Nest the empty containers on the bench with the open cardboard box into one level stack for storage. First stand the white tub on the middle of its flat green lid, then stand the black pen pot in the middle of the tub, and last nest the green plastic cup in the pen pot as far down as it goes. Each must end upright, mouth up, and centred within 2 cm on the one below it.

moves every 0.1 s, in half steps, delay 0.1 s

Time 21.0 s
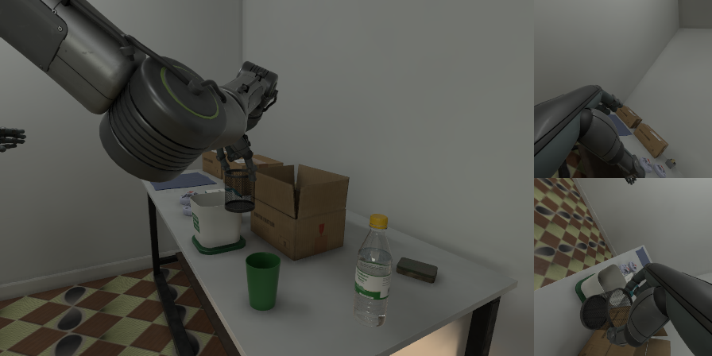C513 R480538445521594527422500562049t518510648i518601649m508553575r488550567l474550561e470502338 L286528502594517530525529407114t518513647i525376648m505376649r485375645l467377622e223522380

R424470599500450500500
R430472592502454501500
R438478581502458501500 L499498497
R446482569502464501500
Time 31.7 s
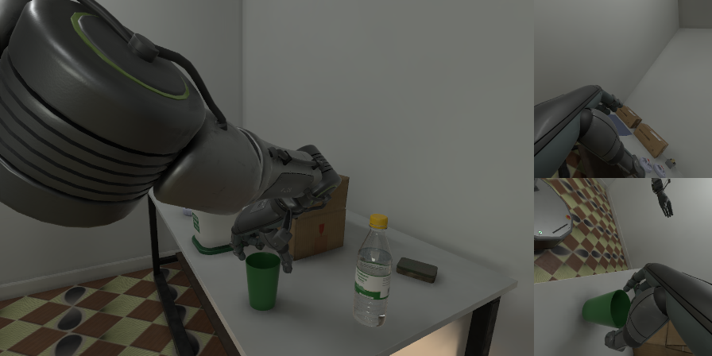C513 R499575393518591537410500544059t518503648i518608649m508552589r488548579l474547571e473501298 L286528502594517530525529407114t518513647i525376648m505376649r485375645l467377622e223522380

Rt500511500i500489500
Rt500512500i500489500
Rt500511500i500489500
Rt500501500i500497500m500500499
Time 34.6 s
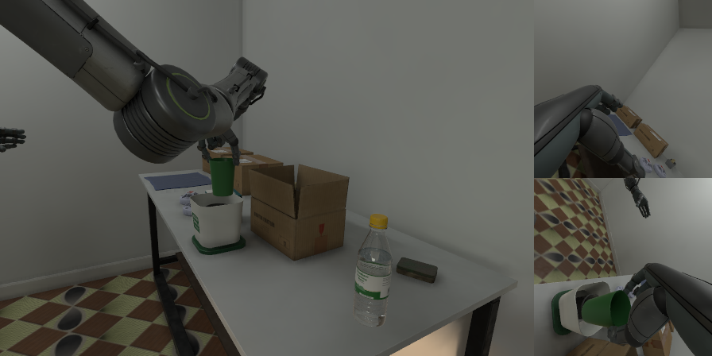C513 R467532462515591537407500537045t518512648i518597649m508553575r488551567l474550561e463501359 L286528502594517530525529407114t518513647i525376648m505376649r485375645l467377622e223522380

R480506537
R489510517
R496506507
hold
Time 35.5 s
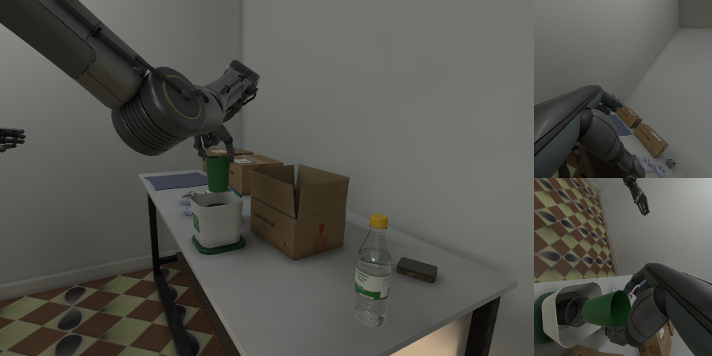C513 R464533469515591538407500537045t518512648i518597649m508553575r488551567l474550561e460501364 L286528502594517530525529407114t518513647i525376648m505376649r485375645l467377622e223522380

R502498496
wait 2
R499520497
R499544497
R499572497
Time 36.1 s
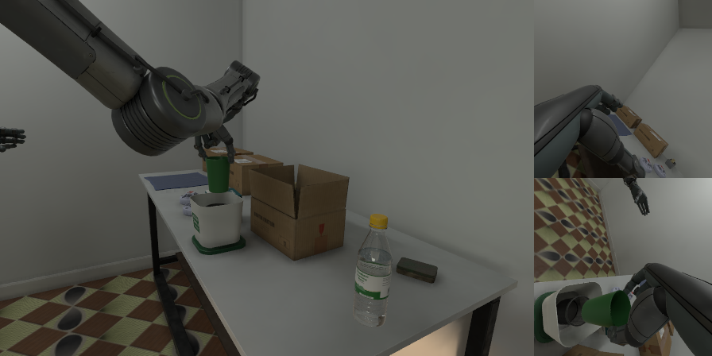C513 R464536469515591538407500537045t518512648i518597649m508553575r488551567l474550561e459501364 L286528502594517530525529407114t518513647i525376648m505376649r485375645l467377622e223522380

R499586497
R499592497t502512499
R499596497
R499592497
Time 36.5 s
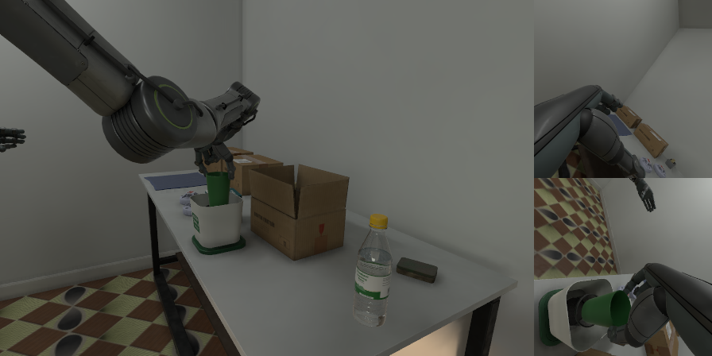C513 R464548469515591538407500537045t518512648i518597649m508553575r488551567l474550561e457504364 L286528502594517530525529407114t518513647i525376648m505376649r485375645l467377622e223522380

R499584497
R497572496
R497562496
R499548497
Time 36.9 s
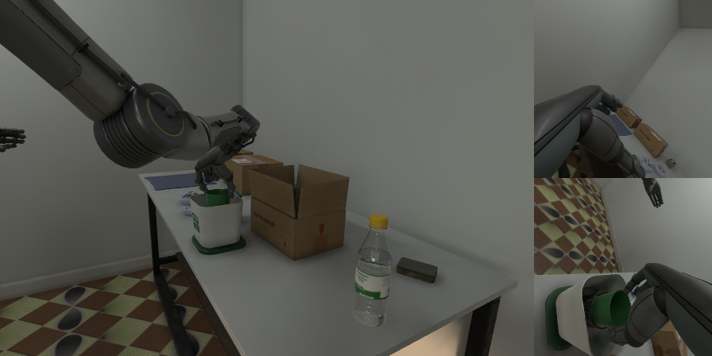C513 R464562469515591538407500537045t519512648i518597649m508553575r488551567l474550561e452506365 L286528502594517530525529407114t518513647i525376648m505376649r485375645l467377622e223522380

R499538497
R499528497
R499520497t500511499
R499512497
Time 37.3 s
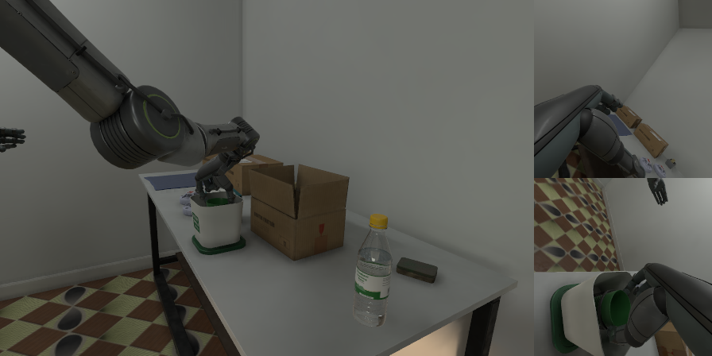C513 R464567469515591538407500537045t519513648i518597649m508553575r488551567l474550561e451507366 L286528502594517530525529407114t518513647i525376648m505376649r485375645l467377622e223522380

hold
hold
hold
Rt500509500i500492500
Rt500503500i500497500
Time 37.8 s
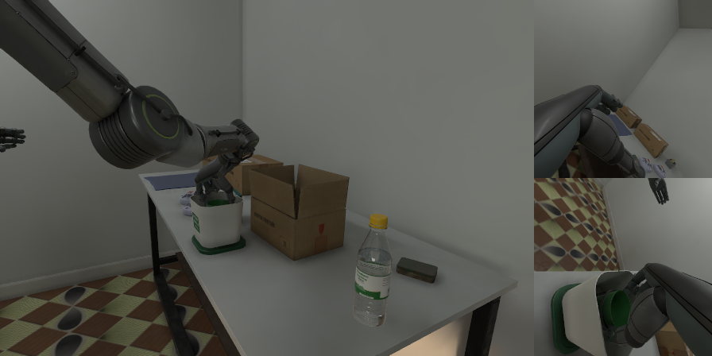C513 R464568469515591538407500537045t518512648i518597649m508553575r488551567l474550561e451507366 L286528502594517530525529407114t518513647i525376648m505376649r485375645l467377622e223522380

Rt500499500i500501500
hold
Rt501499500
Rt500499500i500501500
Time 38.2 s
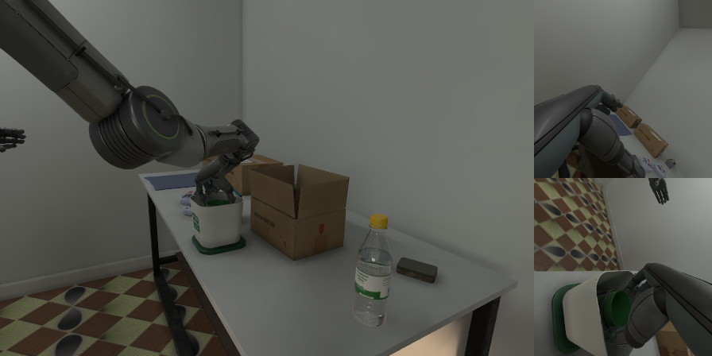C513 R464569469515591538407500537048t518511648i518599649m508553575r488551567l474550561e451507366 L286528502594517530525529407114t518513647i525376648m505376649r485375645l467377622e223522380

Rt500497500i500503500
Rt500494500i501508500m500499504r500499502l500498502
Rt500495500i500506500m500498508r500496504l500498503
Rt500498500m500498509r500498507l501497507
Rm500500507r500499504l501499504
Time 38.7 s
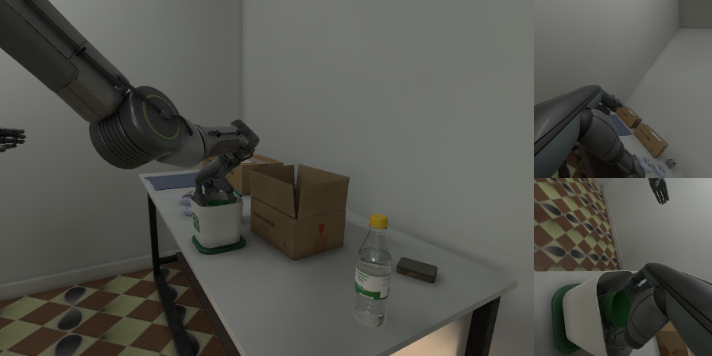C513 R464569469515591538407500537055t518506648i518605649m508552579r488550569l474549562e451507366 L286528502594517530525529407114t518513647i525376648m505376649r485375645l467377622e223522380

Rm500500505r500500503
R501494498m500501504r500500502l500500502
R501476498r500500502
R501452498r500500502
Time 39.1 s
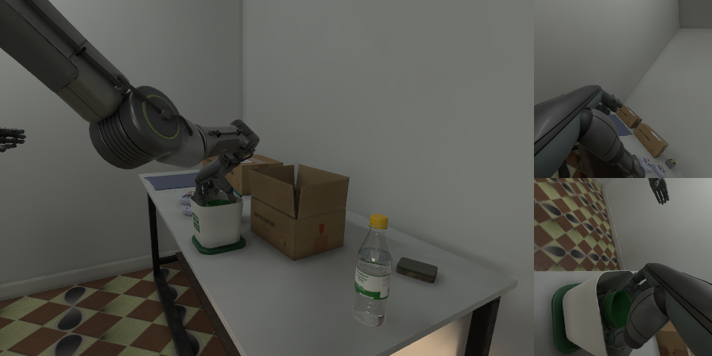C513 R464569469515591538407500537055t518506648i518605649m508552587r488548574l474547567e451507366 L286528502594517530525529407114t518513647i525376648m505376649r485375645l467377622e223522380

R499420497r500500502l501500502
R497398492r500500502
R492388480r500500503l501500502
R486390466
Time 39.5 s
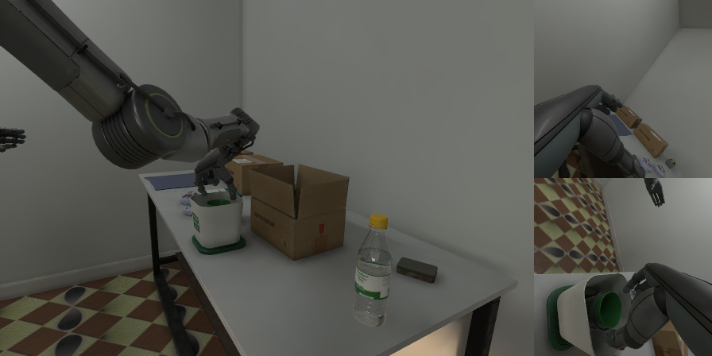C513 R464559469516591538407500537055t518506648i518605649m508552588r488548577l475547569e453506364 L286528502594517530525529407114t518513647i525376648m505376649r485375645l467377622e223522380

R478408449
R472428439
R472450435499498502500
R474462440
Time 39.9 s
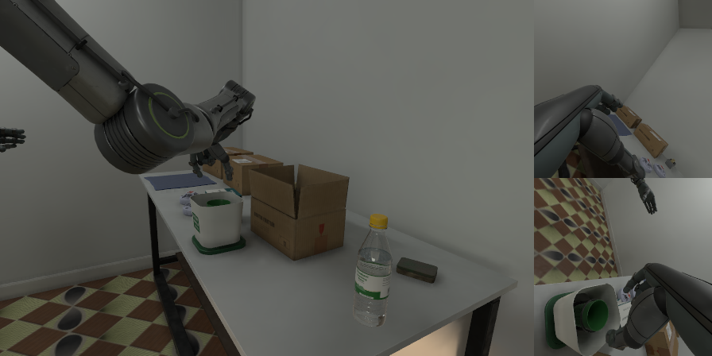C513 R462544463516591538407501537055t518506648i518605649m508552588r488548579l475547571e457507357 L286528502594517530525529407114t518513647i525376648m505376649r485375645l467377622e223522380

R478472449
R483480458
R487488471
hold
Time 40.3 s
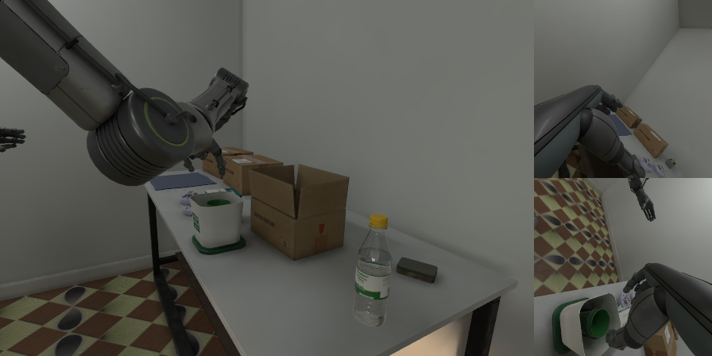C513 R458539454515591538407500537055t518506648i518605649m508552588r488548579l475547571e459509350 L286528502594517530525529407114t518513647i525376648m505376649r485375645l467377622e223522380

hold
hold
hold
hold
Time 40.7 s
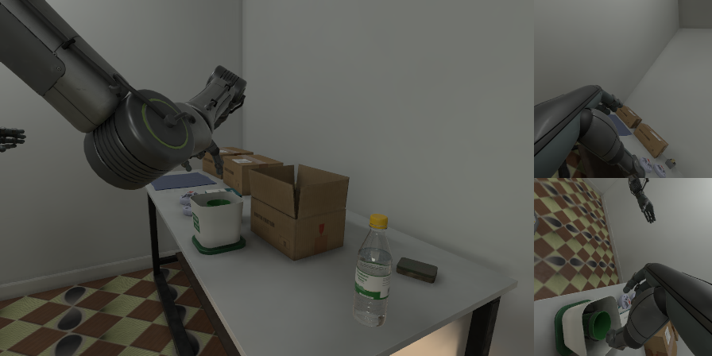C513 R457539453515591538407500536055t518506648i518605649m508552588r488548579l475547571e459509348 L286528502594517530525529407114t518513647i525376648m505376649r485375645l467377622e223522380

hold
hold
hold
hold
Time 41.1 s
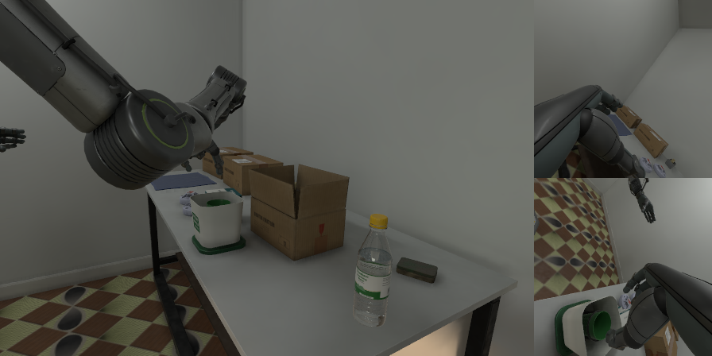C513 R457539452515591538407500536055t518506648i518605649m508552588r488548579l475547571e459509348 L286528502594517530525529407114t518513647i525376648m505376649r485375645l467377622e223522380

hold
